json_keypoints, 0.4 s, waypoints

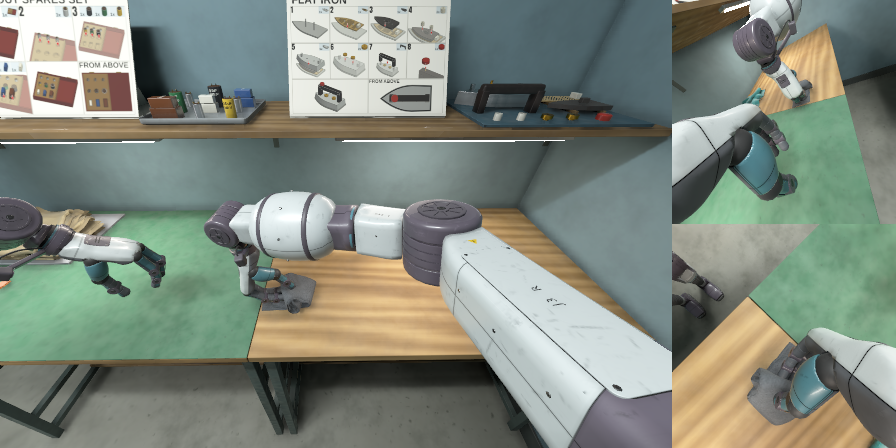R 681 146 825, 15 -75 -65, -13 63 -76, 23, tips 21 36 153, 30 79 155, 6 80 155. L 631 487 908, 2 -2 -100, -49 87 -3, 44, tips 21 -26 153, 30 -91 155, 6 -90 155. Base. Head 0 37. Camera 223 0 1404, 80 0 -60, 0 -100 0
{"right": {"points": [662.7, 235.7, 902.3, 683.4, 132.2, 841.3, 677.9, 159.5, 808.4], "thumb": [21.1, 36.4, 153.3], "index": [29.7, 79.5, 154.8], "middle": [5.9, 80.2, 154.8]}, "left": {"points": [628.3, 489.5, 1028.0, 614.8, 514.9, 907.2, 646.3, 458.7, 909.0], "thumb": [21.4, -25.7, 153.4], "index": [30.1, -90.5, 154.7], "middle": [6.0, -90.4, 154.7]}, "base": [0.0, 0.0, 0.000], "head": [0.000, 0.648]}

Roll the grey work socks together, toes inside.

{"right": {"points": [659.7, 252.5, 908.4, 680.0, 149.9, 845.1, 673.8, 180.6, 810.5], "thumb": [21.1, 35.4, 153.3], "index": [29.7, 80.4, 154.8], "middle": [5.9, 84.4, 156.0]}, "left": {"points": [628.5, 489.6, 1027.9, 614.9, 515.1, 907.0, 646.6, 458.8, 908.9], "thumb": [21.5, -25.4, 153.4], "index": [30.1, -90.6, 154.7]}, "base": [0.0, -0.1, 0.000]}
